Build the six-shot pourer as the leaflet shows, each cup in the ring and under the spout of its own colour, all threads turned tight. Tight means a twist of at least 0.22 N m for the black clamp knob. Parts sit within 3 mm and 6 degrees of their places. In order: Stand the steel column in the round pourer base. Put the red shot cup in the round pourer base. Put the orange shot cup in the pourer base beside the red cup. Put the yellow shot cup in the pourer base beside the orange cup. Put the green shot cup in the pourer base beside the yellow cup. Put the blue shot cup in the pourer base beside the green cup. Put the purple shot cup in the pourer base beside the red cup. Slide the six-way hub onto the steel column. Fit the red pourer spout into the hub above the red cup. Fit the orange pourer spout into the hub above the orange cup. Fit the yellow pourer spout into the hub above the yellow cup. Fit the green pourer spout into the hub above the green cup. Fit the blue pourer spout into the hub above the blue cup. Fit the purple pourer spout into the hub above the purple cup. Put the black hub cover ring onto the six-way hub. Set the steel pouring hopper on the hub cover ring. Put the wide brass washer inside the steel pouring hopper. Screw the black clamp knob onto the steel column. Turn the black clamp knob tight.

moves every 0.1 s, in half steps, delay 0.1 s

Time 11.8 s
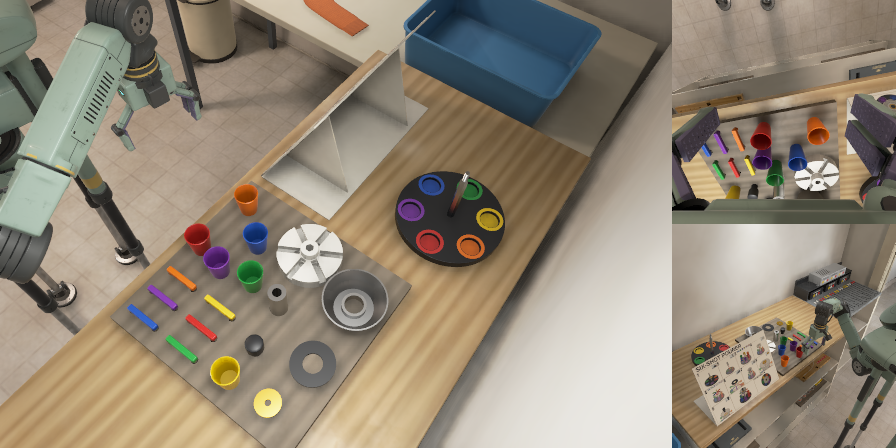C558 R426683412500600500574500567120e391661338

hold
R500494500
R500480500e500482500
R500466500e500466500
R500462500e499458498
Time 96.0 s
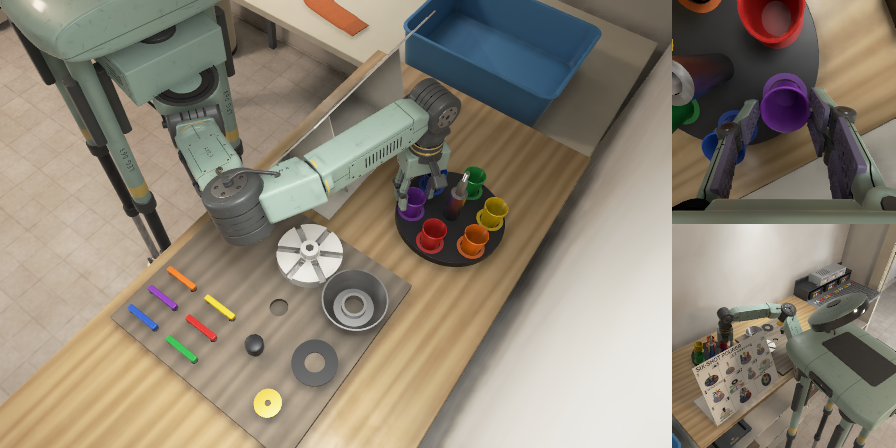C558 R549718404504600496404503471060e469668360

R500500500
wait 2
R498488501
R496470501
R490446497
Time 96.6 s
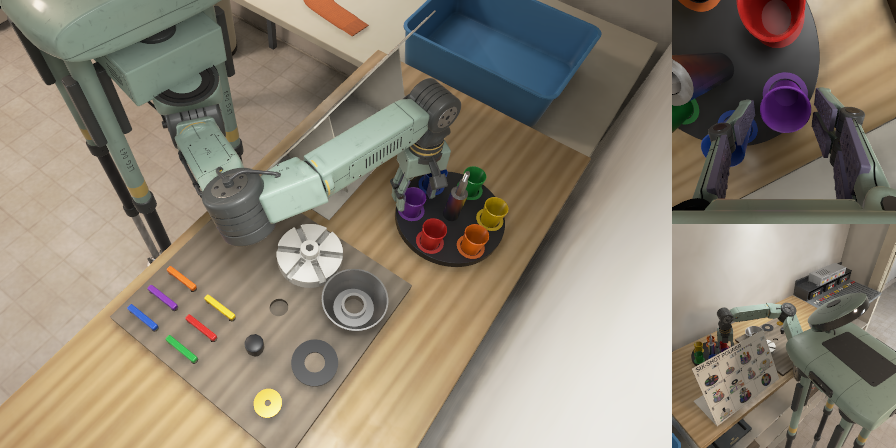C558 R548716404504600496404503471061e469666361

R479434491500500500496
R452442476e454484488
R426462461501500502500
R408486447503500503500
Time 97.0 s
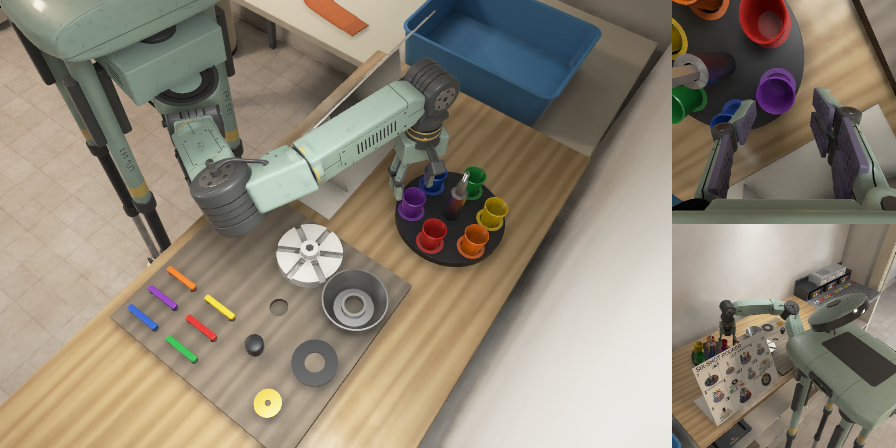C558 R541704401504600496404503471057e460663358

R402504444503500503500
R402514444502500506500
R402518442502500506500e400534476
R401522441e399542480
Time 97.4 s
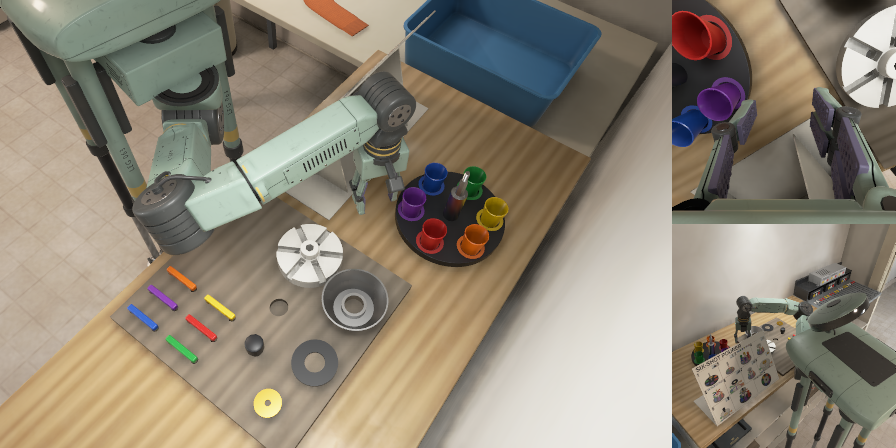C558 R519705388502600498404502471057e438668352

R403522442501500504500e390522494
R410518443501500504500e390502510
R420516450501500504500e404506513
R442512463501500504500
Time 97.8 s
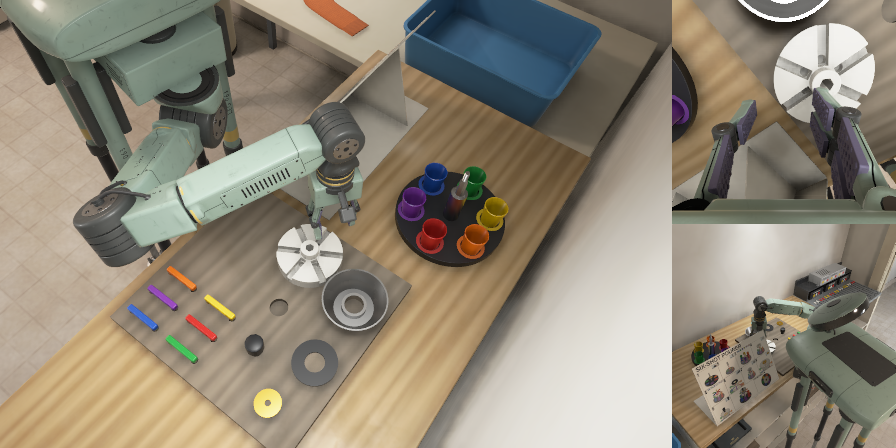C558 R502709377501600499404501471057e416671353

R462510474
R484504487
hold
R500500500
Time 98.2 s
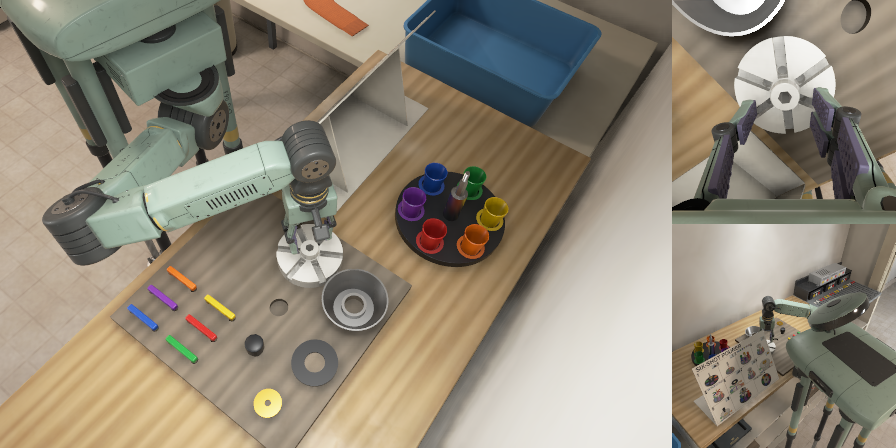C558 R495710373500600500404500471057e410673353

hold
R500502500
R500512500e497496503
R501524502e491492506
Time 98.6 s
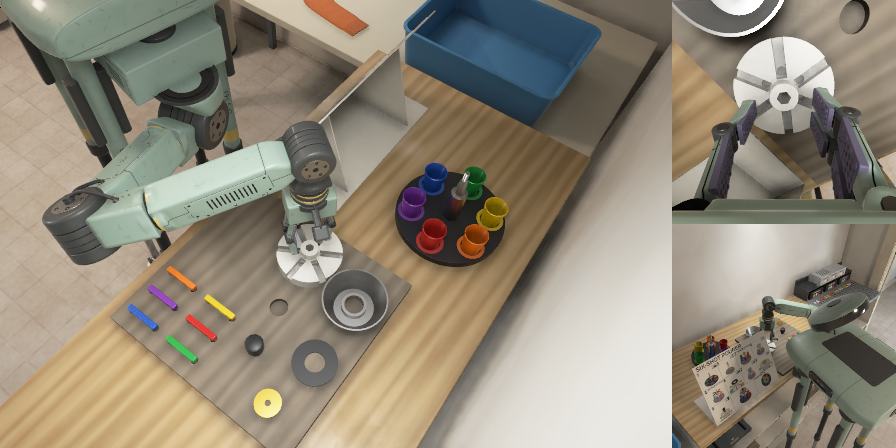C558 R495711373500600500404500471057e410673353

R500536500e486488508
R500542500e489496504
R500536500
R500524500500500500471
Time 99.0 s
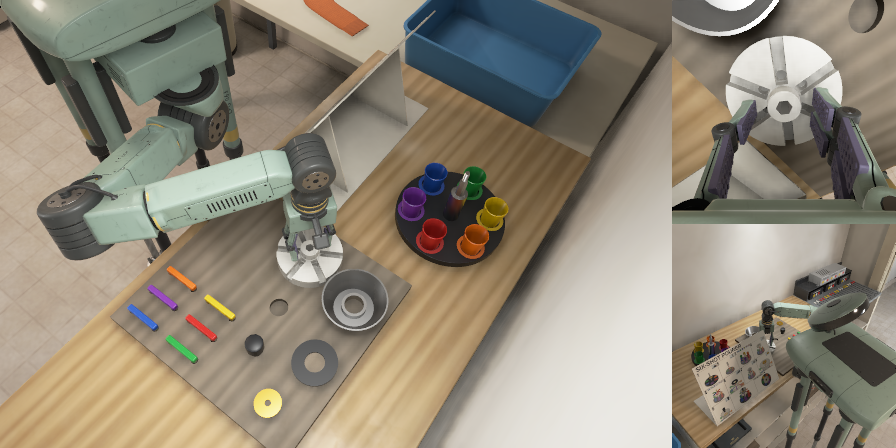C558 R495719373500600500404500471057e408672354

R500512500
R500506500
hold
hold
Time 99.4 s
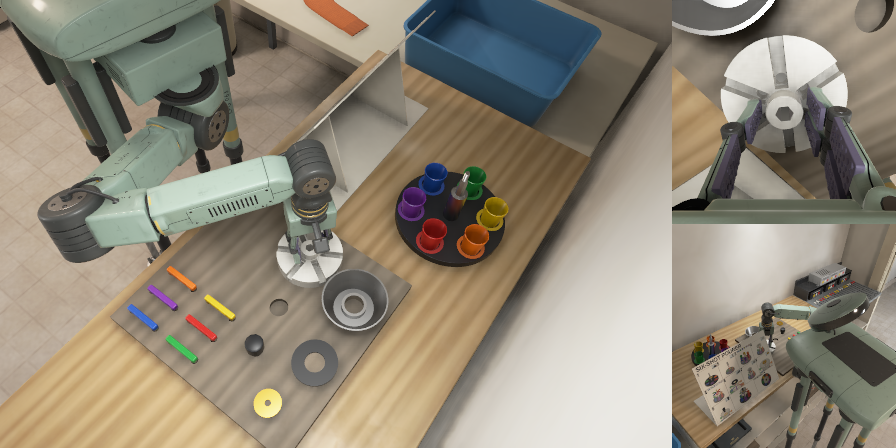C558 R495721373500600500404500471037e408673354

hold
hold
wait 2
R500486500500500500490
R500468500
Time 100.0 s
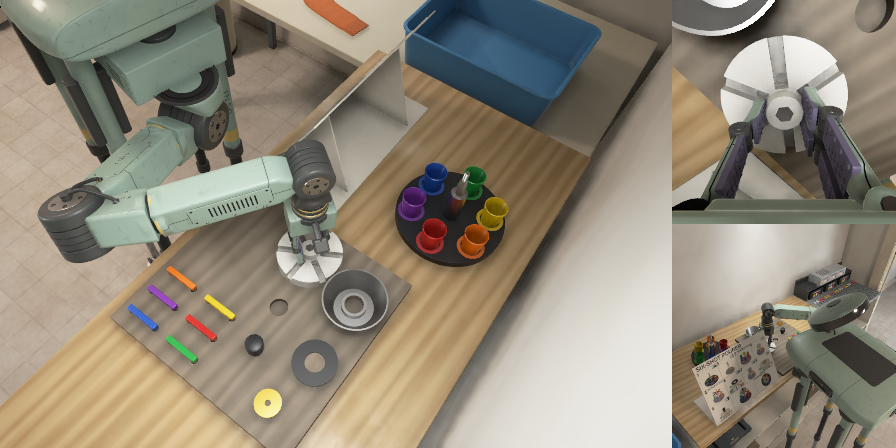C558 R495720373500600500404500471035e408673354

R501440502
R503414503
R512400508
R521398515
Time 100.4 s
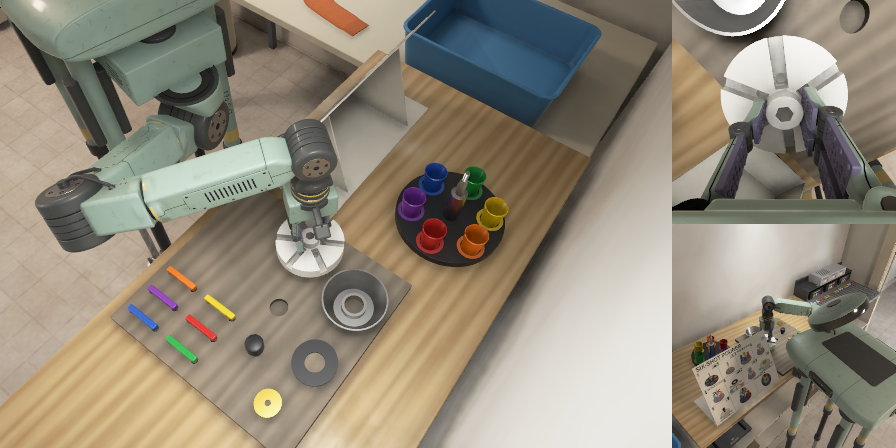C558 R497702374500600500404500471035e410665357

R536422526
R551446536
R574466539e579466505
R592470541e604484497
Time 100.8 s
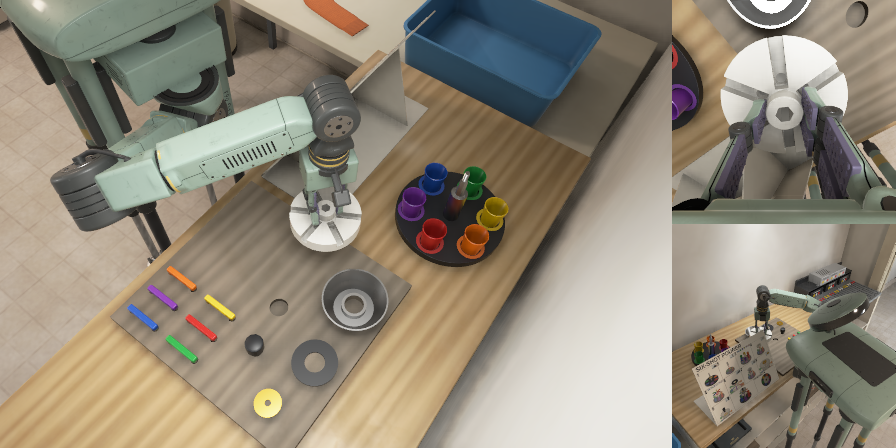C558 R506691380499600500404499471035e423656359

R603472541499502498500e620496497
R606470539e617490511
R607470537e613484524
R606470533e617500524
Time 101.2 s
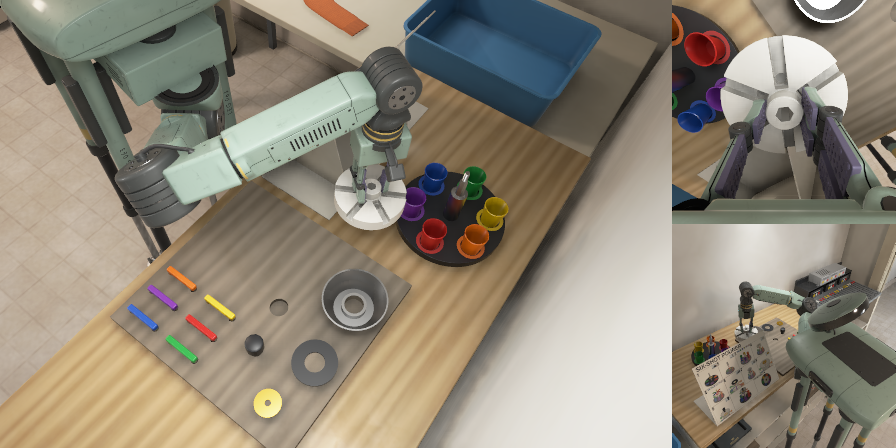C558 R528685388499600500404499472035e448653361

R608472532e616506531
R608474532
R607474535
R604478534
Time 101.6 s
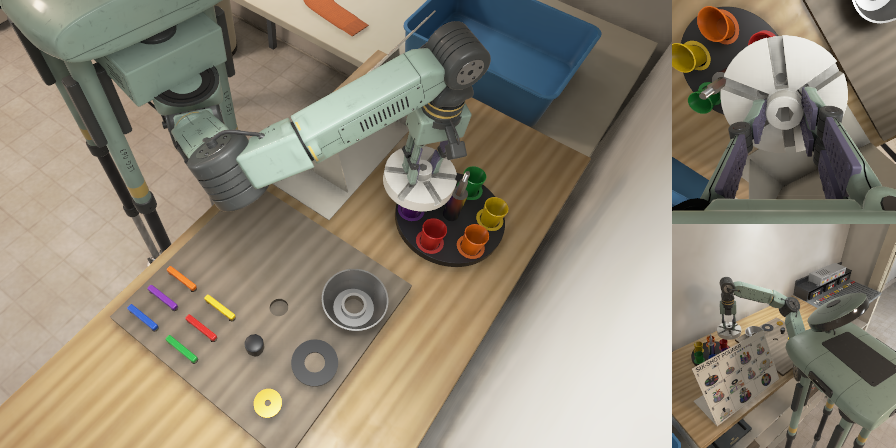C558 R550680395499600500404499472035e471653370

R603490532
R588504527
R561514519
R531520507
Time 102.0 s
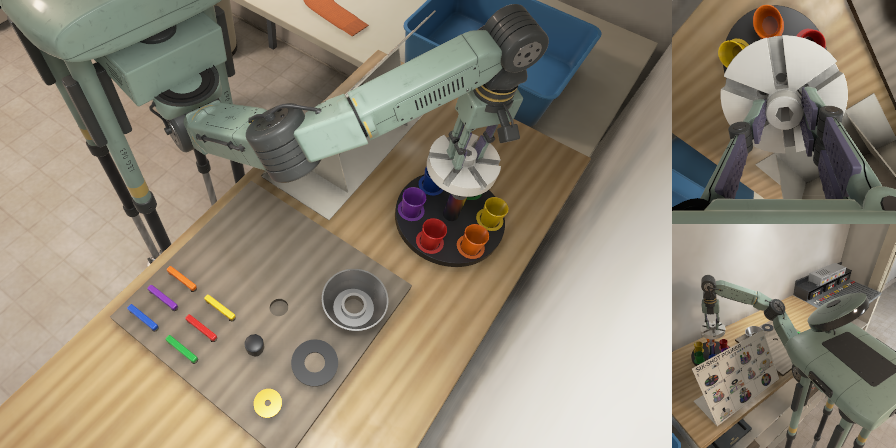C558 R569680401499600500404499472035e488654382

R511514500
hold
hold
hold
R499500498
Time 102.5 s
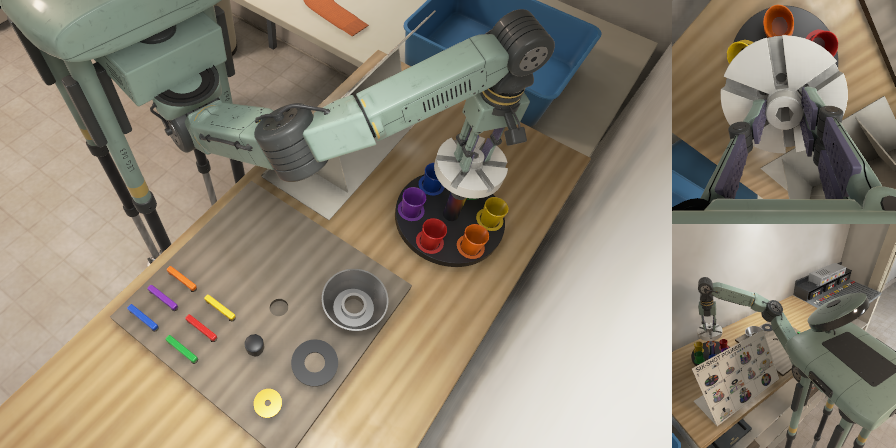C558 R570682401500600500404500472035e489654382

R499504498
R500508500
R500510500500502500500
R500510500
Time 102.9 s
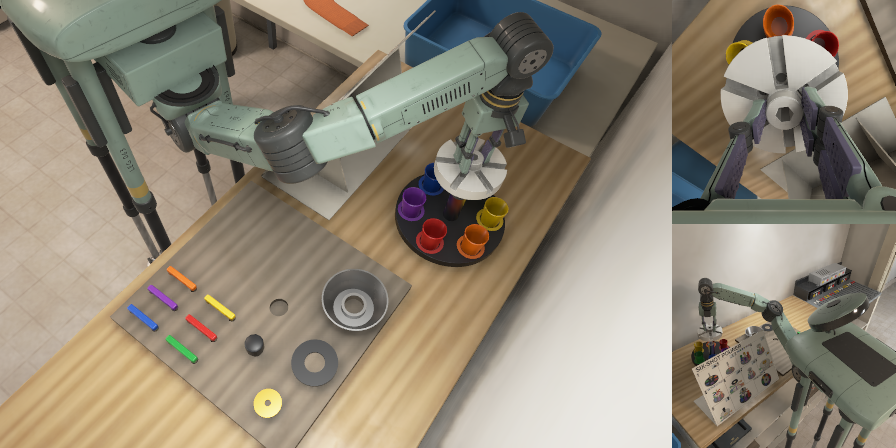C558 R570683401500600500404500472035e488655381

R500510500
R500510500
R500510500
R500510500
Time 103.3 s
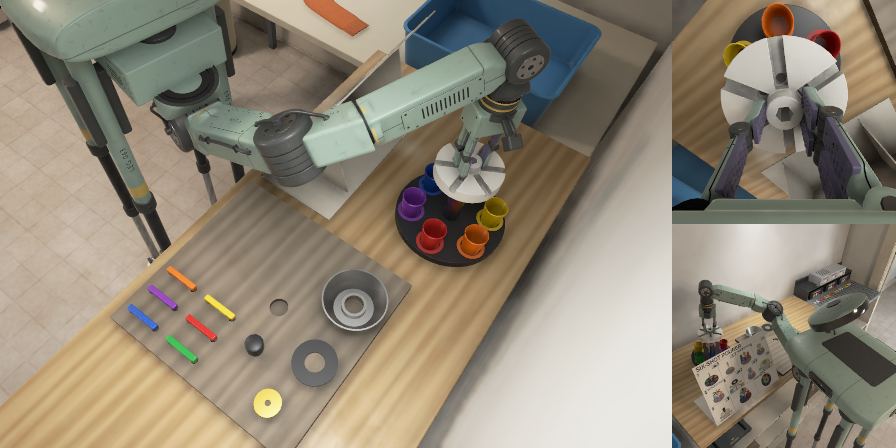C558 R570686401500600500404500473035e488656380

R498510501
R497510499
R499510498
R500510500
